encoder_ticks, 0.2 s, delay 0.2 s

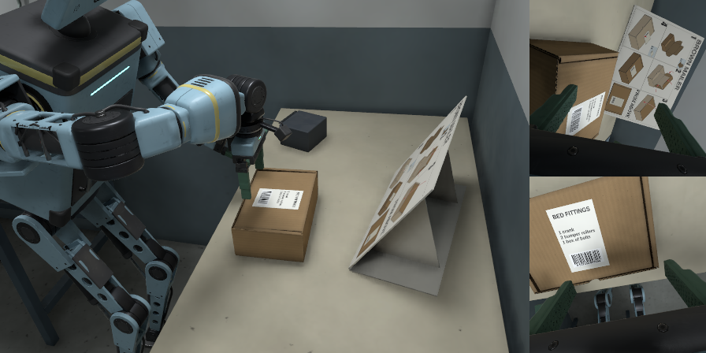R joints 121 21 -99 91 -82 84 -113, 509 -70 181, 0 0 -100, 4 -100 0, 110. L joints 47 16 -53 134 157 98 -40, 467 86 171, 89 2 -45, 45 4 89, 96. Torso joints 439. Base. Camera 810 -891 771, -26 79 -56, 96 27 -8
3430,2289,921,3085,1115,3003,757,110,2581,2226,1449,3578,3837,3167,1594,96,439,0,0,2048

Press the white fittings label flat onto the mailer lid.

3454,2406,922,3149,1124,3025,705,110,2511,2059,1748,3561,3918,3191,1280,110,439,0,0,2048
